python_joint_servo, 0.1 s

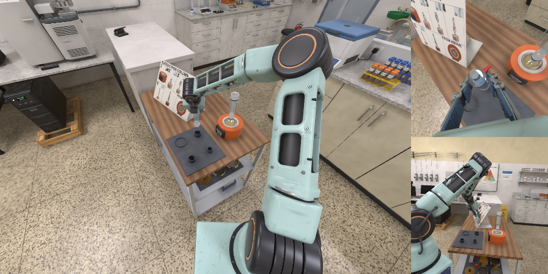R joints 15 49 55 102 87 -45 88, 650 204 222, 58 2 -82, 1 -100 -1, 37. Torso joints 413. Camera -3 137 765, 65 2 -76, 2 -100 0
arm.servo_j([0.267, 0.859, 0.953, 1.775, 1.526, -0.778, 1.544])
arm.gripper.move(0.037)
torso.move(0.413)

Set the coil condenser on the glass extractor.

arm.servo_j([0.310, 0.786, 1.027, 1.747, 1.667, -0.817, 1.415])
arm.gripper.move(0.000)
